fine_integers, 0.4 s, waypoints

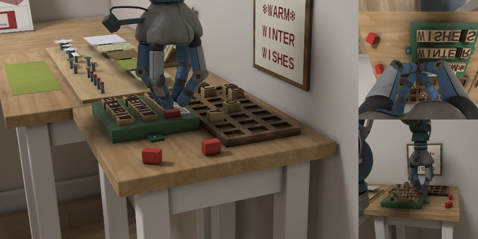R 514 -266 63, 0 0 -100, 76 65 0, 18, tips 0 -17 158, 18 0 158, 0 20 158, -19 0 158. Base. Camera 155 -1108 337, 38 86 -33, 91 -41 -4
51440,-26611,6298,13158,28512,-8,1760,0,-1706,15805,1801,0,15777,0,1954,15773,-1919,0,15759,0,0,0

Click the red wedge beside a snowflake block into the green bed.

51445,-26740,5364,13151,28518,-12,128,0,-761,15813,945,0,15779,0,1100,15774,-1156,0,15763,6,0,-5
